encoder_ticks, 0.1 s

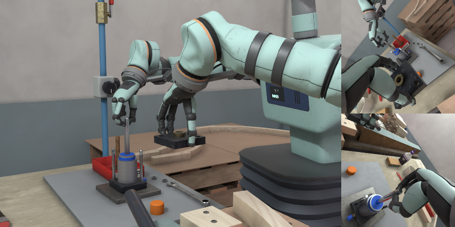R joints 81 47 -57 104 87 -78 56, 536 -24 177, 3 5 -100, 75 65 6, 2, tips 15 28 90, 16 47 91, 5 37 53. L joints 61 71 -35 108 129 -86 -2, 477 203 195, 0 0 -100, -28 96 0, 66, tips 12 1 105, 20 -77 105, 6 -78 105. Torso joints 222. Base. Camera 705 865 346, -30 -94 -15, -95 31 0
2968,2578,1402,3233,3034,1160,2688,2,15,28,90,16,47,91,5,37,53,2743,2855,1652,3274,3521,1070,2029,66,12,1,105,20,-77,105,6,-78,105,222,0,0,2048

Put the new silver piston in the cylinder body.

2964,2579,1402,3235,3031,1161,2688,0,19,51,75,20,26,74,5,37,53,2744,2856,1652,3274,3522,1069,2029,51,12,-11,106,20,-71,106,6,-72,105,222,0,0,2048
